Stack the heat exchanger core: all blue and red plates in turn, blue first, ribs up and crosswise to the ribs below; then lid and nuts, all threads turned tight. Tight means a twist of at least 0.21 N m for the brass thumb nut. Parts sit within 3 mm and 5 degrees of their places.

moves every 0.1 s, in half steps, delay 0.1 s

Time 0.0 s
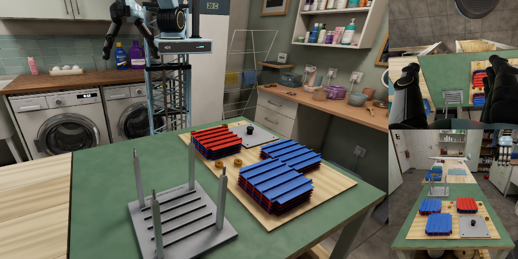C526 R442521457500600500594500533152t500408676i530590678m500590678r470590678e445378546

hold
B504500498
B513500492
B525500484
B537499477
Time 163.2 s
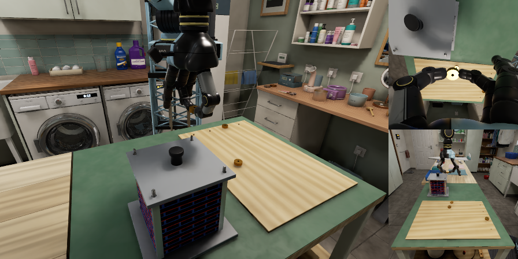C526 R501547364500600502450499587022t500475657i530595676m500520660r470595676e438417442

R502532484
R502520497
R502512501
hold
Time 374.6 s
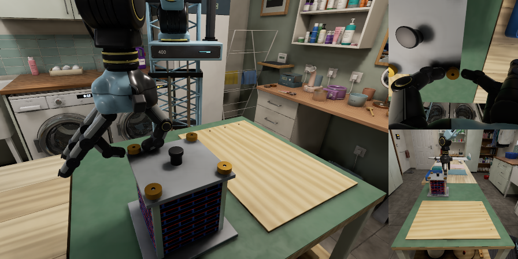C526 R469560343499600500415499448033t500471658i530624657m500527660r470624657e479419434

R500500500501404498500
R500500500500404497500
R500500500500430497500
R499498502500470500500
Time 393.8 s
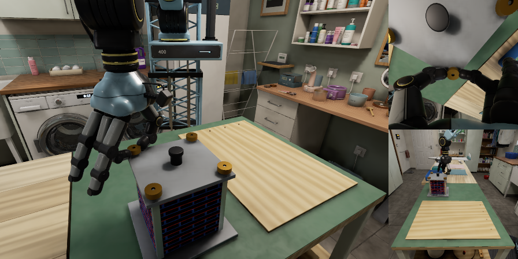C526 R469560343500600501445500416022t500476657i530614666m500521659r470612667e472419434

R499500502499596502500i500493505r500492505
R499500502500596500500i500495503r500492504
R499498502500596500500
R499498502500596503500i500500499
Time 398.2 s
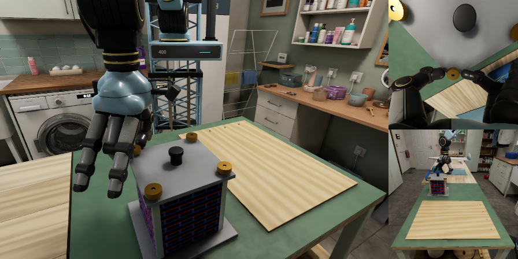C526 R469560343500600500478500403033t500471658i530624657m500527660r470624657e468419434

Rt500505500m500495500
hold
Rt500504500m500495500
Rt500498500m500495500
Rt500500499m500498499
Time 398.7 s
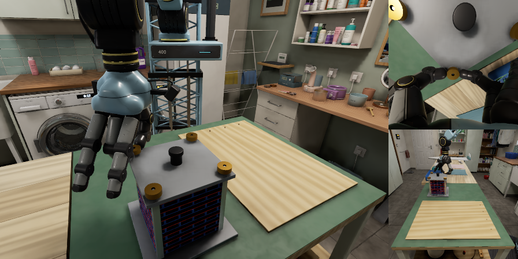C526 R469560343500600500477500403024t500475659i530624657m500522660r470624657e468419434

Rt500502498i500495505m500495497r500495505
Rt500505497i500493506m500492496r500493506
R499500502500520500500i500493506m500492496r500493506
R499500502500550500500t500506498i500490508m500491496r500492506
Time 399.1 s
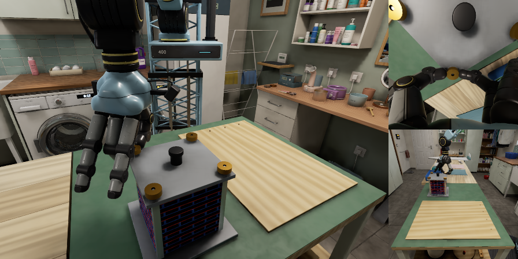C526 R469560343500600500475500403022t500475657i530619662m500521659r470619662e468419434

R500498503500574500500i500494505r500492506
R500498503500588500500i500495503r500492506
R499498502499594502500i500497502r500492505
R499500502500596503500i500496502m500490496r500492505
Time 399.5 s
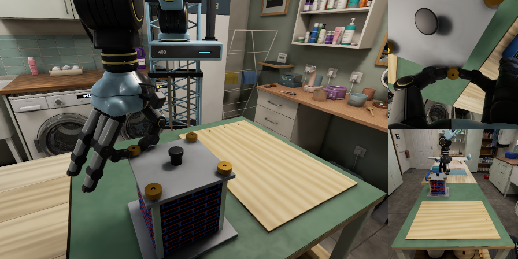C526 R469560343500600500426500432022t500476657i530609669m500521659r470610668e474419434

R499500502502596501500i500495503
R499498502500596500500r500494503
R500498503499596502500i500495503
R500498503499596502500m500491496r500496502
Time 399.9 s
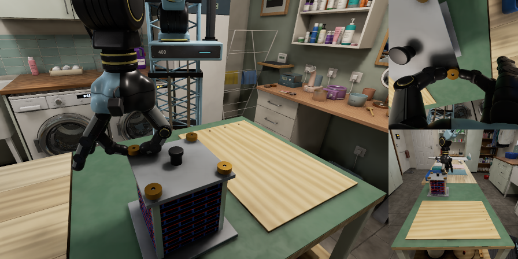C526 R468560344500600501400500499022t500475658i530604672m500520660r470602673e484420433

R500500503499596502500r500496502
R500500503499596502500
R500498503502596501500
R502500501502596501500i500499500r500497501
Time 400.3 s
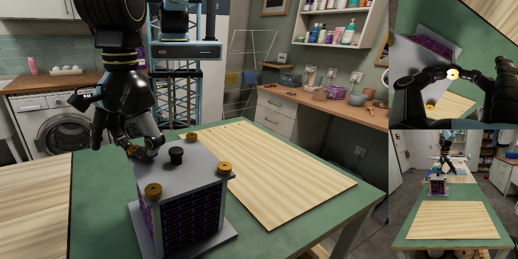C526 R469560344500600500425500566022t500475658i530601674m500520660r470598675e494422433

R502500501499594502500
R502498501499592502500
R500500500500592500500i500497501r500499500
R500500500502592501500
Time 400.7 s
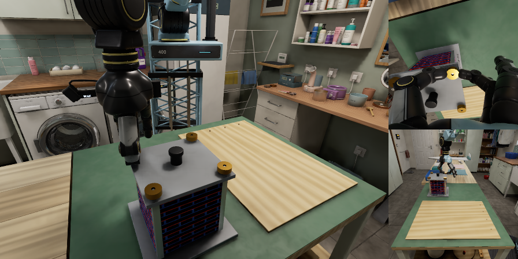C526 R469560344500600500479500598022t500475658i530600674m500520660r470595676e503426433

R502498501502576501500i500496502
R500500500499540502500
R500498500
R500498500500500500500
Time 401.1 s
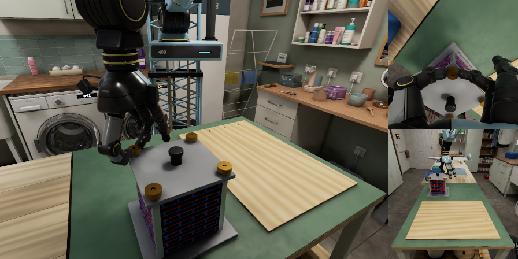C526 R469560344500600500531500595022t500475658i530596676m500520660r470594676e509429433

hold
hold
R500498500500494500500t500503499i500499500m500494498
R500498500500488500500t500501500i500499500m500499500
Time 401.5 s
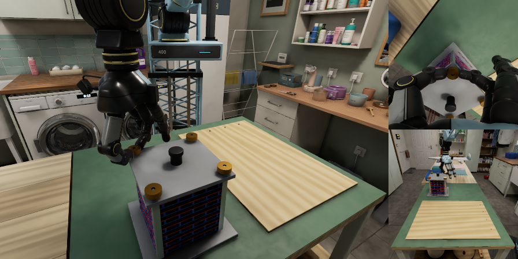C526 R469560344500600500531500595022t500475658i530596676m500520660r470594676e509429433

R500498500500472500500t500499500i500501500m500501500
R499500502500454500500i500501500
R499500502500432500500t500499499m500501499
R499500502500416500500t500499499
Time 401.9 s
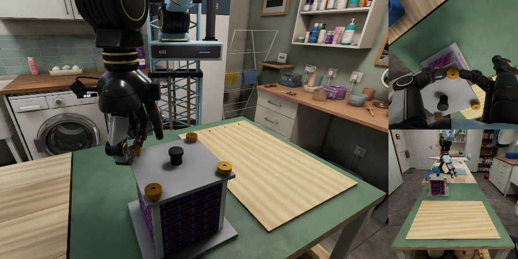C526 R469560344500600500504500600025t500474658i530596676m500522660r470594676e507428433

R500500500500408500500t500496500m500504500
R500500500501406498500t500495500m500504500
R500500500501406498500t500497500i500505497r500506498
R500500500498406499500t500499500i500516491r500518491
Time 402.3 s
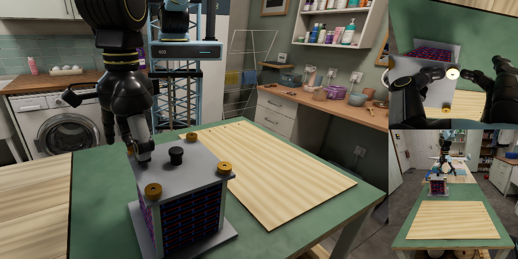C526 R469560344500600500446499584031t500471658i530596676m500525660r470594676e499424433

R500498500498408499500t500501500i500516490m500501500r500516491
R499498502501406498500i500512492r500511493
R498500499501404498500i500507495r500507495
R500500497501404498500i500509494r500509493
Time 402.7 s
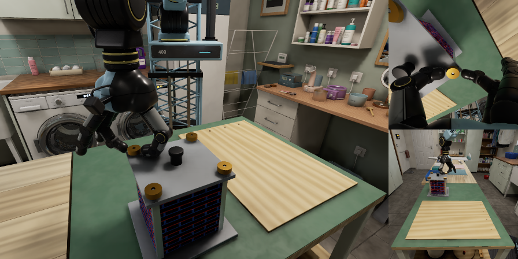C526 R469560344500600500402500519034t500470657i530612666m500527660r470612667e490421433

R500498500498404499500i500508494r500509493
R500500500498402499500i500506495r500507494
R500500500501402498500i500504496r500505496
R500500500501404498500i500504497e447498500
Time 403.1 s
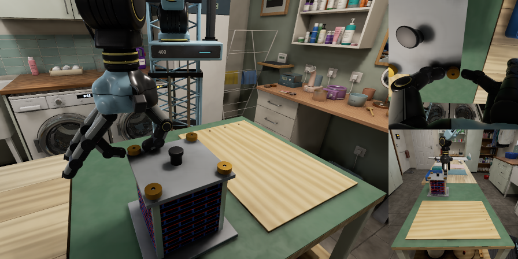C526 R469560344500600500415500447033t500471657i530621660m500527660r470621660e480419434

R502500501501404498500r500502498
R500500500500404500500r500501499
R500500500498428499500
R500500500501468498500
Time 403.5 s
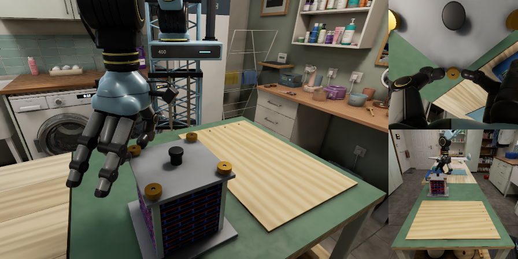C526 R469560343499600500471500404033t500471657i530625657m500527660r470624657e470419434

hold
R502500501500502500500
hold
hold
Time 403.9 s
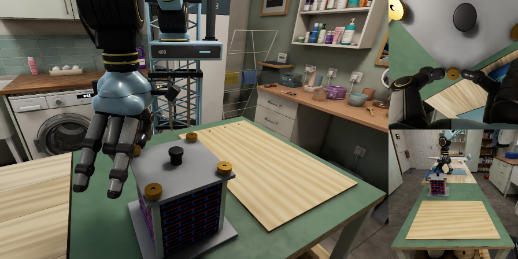C526 R469560343500600500478500403033t500471657i530624657m500527660r470624657e468419434

Rt500504500m500496500
Rt500505500m500495500
R500500500m500495500
Rt500503500m500495500
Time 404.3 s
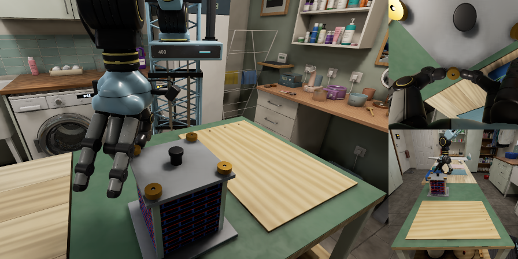C526 R469560343500600500477500403026t500474657i530624657m500523660r470624657e468419434

Rt500503500m500501500
Rt500499500m500498499r500499501
Rt500501498i500497503m500494497r500494505
Rt500503497i500492507m500490495r500493506
R500500500500520500500t500504498i500491508m500491496r500492506
R499500502500550500500t500505499i500490508m500491497r500492506
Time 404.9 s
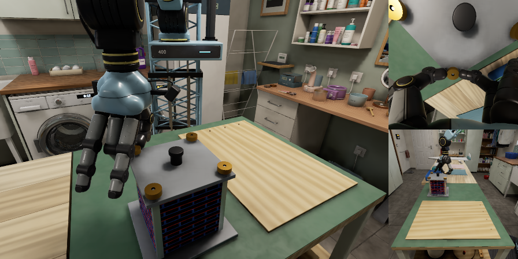C526 R469560343500600500475500403022t500475657i530619662m500521659r470619662e468419434

R499498502500574500500i500492506r500492506
R499498502500588500500i500494504m500491497r500492505
R499500502499594502500t500505498i500496503r500492505
R499500502499596502500r500492505
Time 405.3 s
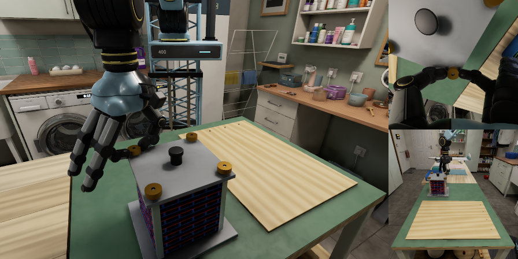C526 R469560343500600500433501426022t500476657i530610669m500521660r470610668e475419434

R500500503500596500500i500497502r500492505
R500500503500596500500i500499501r500492504
R500500503502596501500r500493503
R500500503500596503500
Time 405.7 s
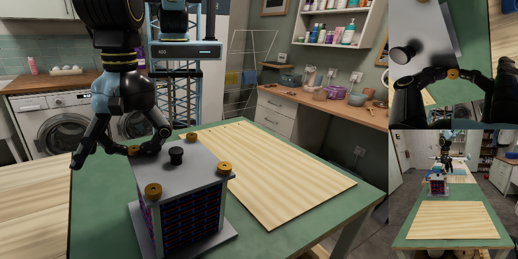C526 R469560344500600500400500499022t500476657i530608670m500521660r470599674e484420433

R500500503499596502500r500497502
R500500503499596502500
R500500503500596500500
R502500501502594501500
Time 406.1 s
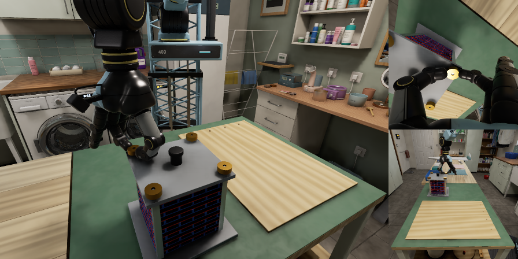C526 R469560344500600500425500567022t500476657i530607671m500520660r470596676e494422433

R502500501502594501500
R502500501499592502500
R502500501499592502500
R502498501500592500500
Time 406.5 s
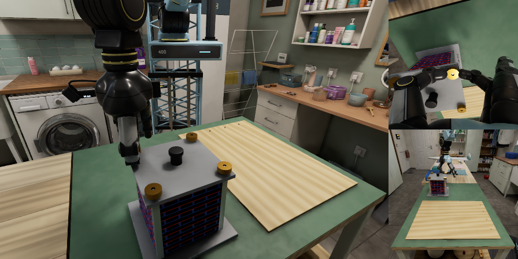C526 R469560344500600500487500599022t500475657i530607671m500520660r470595677e503426433

R502500501502576501500
R500500500500540503500
R500498500499512502500
hold
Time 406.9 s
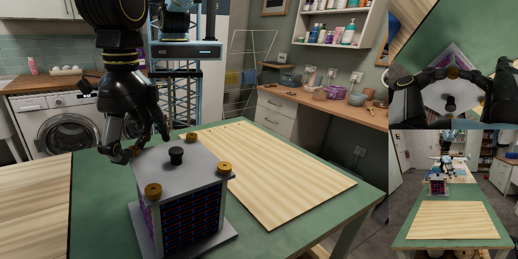C526 R469560344500600500532500595022t500476657i530607671m500520660r470595677e510429432

hold
R502500501500494500500t500503499i500501499m500495498
R502500501500486500500t500501500i500501500m500499500
R500498500500472500500t500499500i500501500m500501500
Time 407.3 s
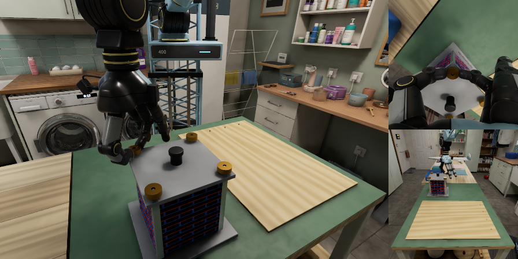C526 R469560344500600500529500596022t500475657i530605672m500520660r470595677e510429433

R500500500500454500500
R500500500500432500500t500499500m500501500
R497500500500414500500t500499500
R499500502501408498500t500496500m500504500
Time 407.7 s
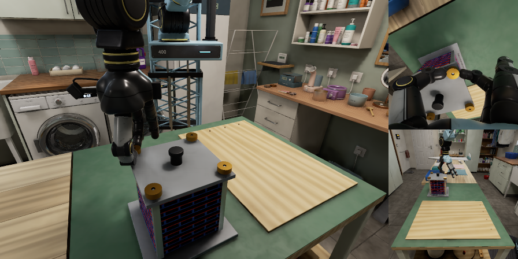C526 R469560344500600500488500599026t500474658i530606672m500523660r470595677e506427433

R499500502501406498500t500495500m500504500
R498500499500406500500t500496500i500503498r500504498
R500498500498406499500t500499500i500508495r500516491
R500498500500406497500t500501500e448482503
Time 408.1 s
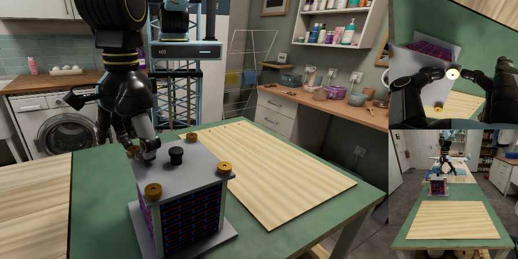C526 R469560344499600500426499567033t500470657i530606671m500526660r470597676e497423433

R498500499501406498500i500508494r500515491
R498500499500404500500i500508494
R503500500500404500500i500507494r500507495
R500500500500404497500i500505496r500503497
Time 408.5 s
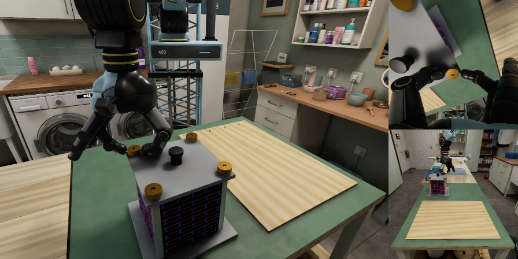C526 R469560344499600500400499500033t500471657i530617664m500527660r470615665e487420433

R498500499500404497500i500504497r500505496
R498500499501402498500r500506495
R502500501501402498500i500505495r500506495
R502500501500404500500i500504497r500503497
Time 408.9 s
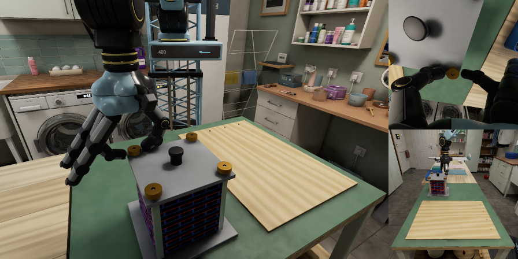C526 R469560343500600500426500432033t500471658i530621660m500527660r470622660e478419433

R500500500498404499500r500503497
R502500501501428498500m500499499
R504500501501468498500m500497498r500505496
R509500502m500495498
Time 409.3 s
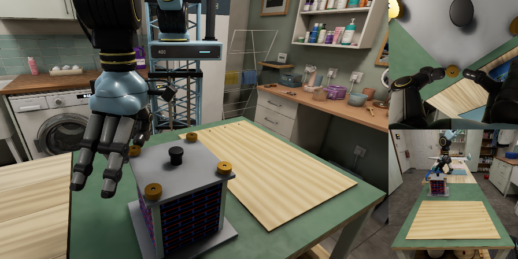C526 R467560343500600500475500403037t500471657i530624657m500531662r470621660e469419434

Rr500503497
R512500501m500494497
R514500501m500493497r500499500
R519500502m500492497
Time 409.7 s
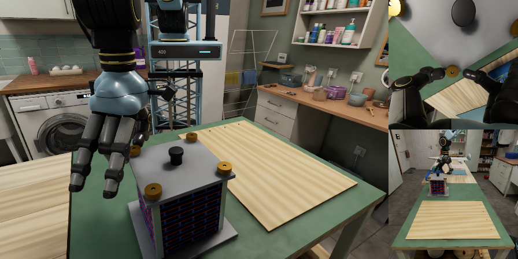C526 R467560343500600500477500403037t500471657i530624657m500531661r470625657e468419434

Rm500491496
Rr500501500
R519500502m500490496r500500501
Rm500489495r500500501
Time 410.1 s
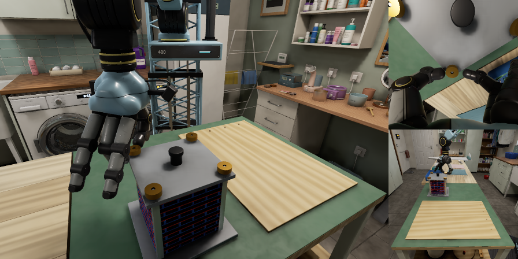C526 R468560343500600500476500403037t500471657i530624657m500531661r470625657e468419434

Rt500499501m500492496
Rt500503500m500496498
Rt500504500m500498498r500501499
R518500503m500498499
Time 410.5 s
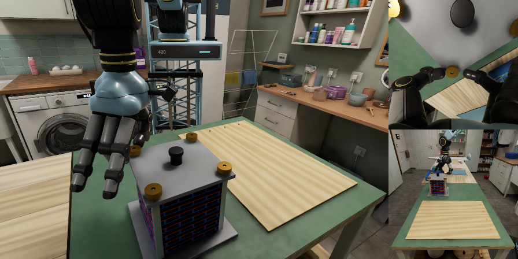C526 R468560343500600500476500403037t500471658i530624657m500532661r470623659e469419434

Rt500503500m500502500
Rt500499500m500496499
Rt500504497i500495504m500484494r500499501
Rt500510494i500493506m500471488r500495504
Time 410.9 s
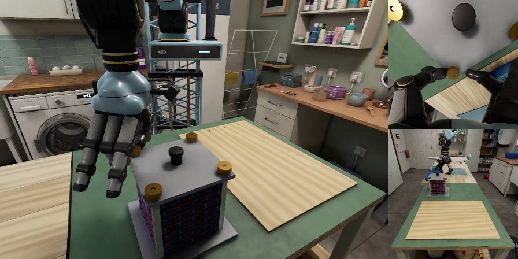C526 R469560343500600500477500403041t500474658i530624657m500538662r470623659e469419434

Rt500515492i500492506m500467484r500492507
Ri500492506r500491507
Ri500492506r500492506
Ri500492505r500492505
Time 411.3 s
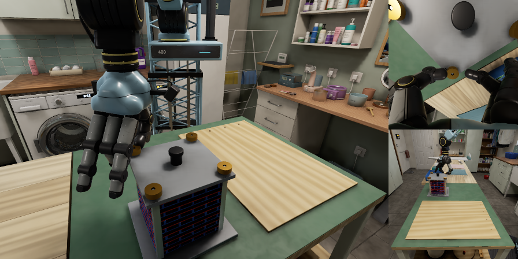C526 R468560343500600500476499403036t500476656i530614665m500535662r470614666e469419434

Ri500492505r500494504
Ri500492505r500494504
Ri500492505r500493504
Rt500512494i500492505r500496502
